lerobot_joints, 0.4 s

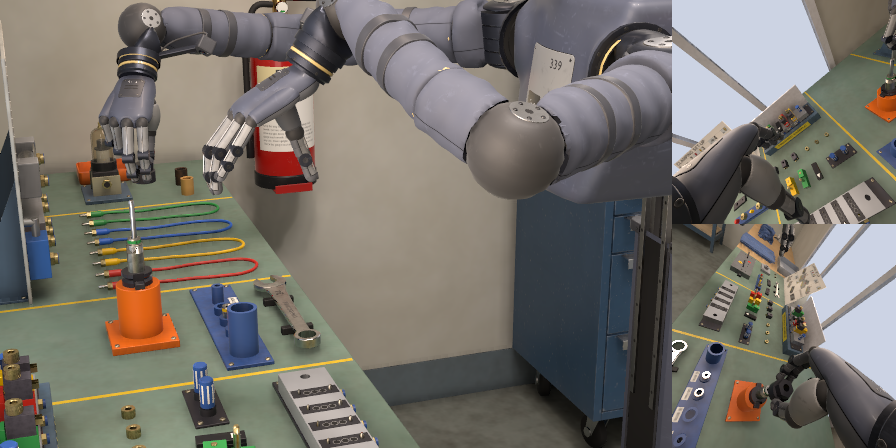R joints 84 39 -72 60 107 -76 -52, 655 -237 259, -1 0 -100, 35 94 0, 26, tips 15 28 124, 24 68 126, 7 69 126, -10 43 56, -22 42 51. L joints 86 37 -67 112 59 -98 67, 542 117 333, 0 0 -100, -100 0 0, 96, tips 15 12 123, 21 -106 124, 4 -106 125, -13 -107 122, -28 -104 102. Torso joints 690. Base. Camera 776 1385 697, -23 -92 -31, -97 25 -2
{"right_j1.pos": 83.6, "right_j2.pos": 39.2, "right_j3.pos": -71.8, "right_j4.pos": 59.6, "right_j5.pos": 107.3, "right_j6.pos": -76.4, "right_j7.pos": -51.9, "right_grip.pos": 27, "right_thumb_x.pos": 15.1, "right_thumb_y.pos": 27.5, "right_thumb_z.pos": 124.2, "right_index_x.pos": 23.8, "right_index_y.pos": 68.3, "right_index_z.pos": 125.8, "right_middle_x.pos": 6.6, "right_middle_y.pos": 69.2, "right_middle_z.pos": 125.5, "right_ring_x.pos": -10.1, "right_ring_y.pos": 43.2, "right_ring_z.pos": 56.3, "right_little_x.pos": -21.9, "right_little_y.pos": 41.7, "right_little_z.pos": 50.6, "left_j1.pos": 86.2, "left_j2.pos": 36.9, "left_j3.pos": -67.2, "left_j4.pos": 112.1, "left_j5.pos": 59.0, "left_j6.pos": -97.7, "left_j7.pos": 66.5, "left_grip.pos": 100, "left_thumb_x.pos": 15.1, "left_thumb_y.pos": 12.0, "left_thumb_z.pos": 123.1, "left_index_x.pos": 21.1, "left_index_y.pos": -105.7, "left_index_z.pos": 124.2, "left_middle_x.pos": 4.0, "left_middle_y.pos": -106.2, "left_middle_z.pos": 125.3, "left_ring_x.pos": -12.5, "left_ring_y.pos": -106.9, "left_ring_z.pos": 121.5, "left_little_x.pos": -28.1, "left_little_y.pos": -104.4, "left_little_z.pos": 102.2, "t1.pos": 690.0, "forward.pos": 0.0, "left.pos": 0.0, "turn_left.pos": 0.0}

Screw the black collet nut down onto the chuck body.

{"right_j1.pos": 83.4, "right_j2.pos": 29.1, "right_j3.pos": -71.3, "right_j4.pos": 44.2, "right_j5.pos": 108.1, "right_j6.pos": -80.3, "right_j7.pos": -64.9, "right_grip.pos": 12, "right_thumb_x.pos": 16.0, "right_thumb_y.pos": 37.0, "right_thumb_z.pos": 121.9, "right_index_x.pos": 22.9, "right_index_y.pos": 64.5, "right_index_z.pos": 124.6, "right_middle_x.pos": 6.4, "right_middle_y.pos": 63.8, "right_middle_z.pos": 123.9, "right_ring_x.pos": -10.4, "right_ring_y.pos": 42.5, "right_ring_z.pos": 56.1, "right_little_x.pos": -21.2, "right_little_y.pos": 40.8, "right_little_z.pos": 51.1, "left_j1.pos": 86.2, "left_j2.pos": 36.9, "left_j3.pos": -67.2, "left_j4.pos": 112.2, "left_j5.pos": 59.0, "left_j6.pos": -97.7, "left_j7.pos": 66.6, "left_grip.pos": 100, "left_thumb_x.pos": 15.1, "left_thumb_y.pos": 12.0, "left_thumb_z.pos": 123.1, "left_index_x.pos": 21.1, "left_index_y.pos": -105.7, "left_index_z.pos": 124.2, "left_middle_x.pos": 4.0, "left_middle_y.pos": -106.2, "left_middle_z.pos": 125.3, "left_ring_x.pos": -12.5, "left_ring_y.pos": -106.9, "left_ring_z.pos": 121.5, "left_little_x.pos": -28.1, "left_little_y.pos": -104.4, "left_little_z.pos": 102.2, "t1.pos": 690.8, "forward.pos": 0.0, "left.pos": 0.0, "turn_left.pos": 0.0}
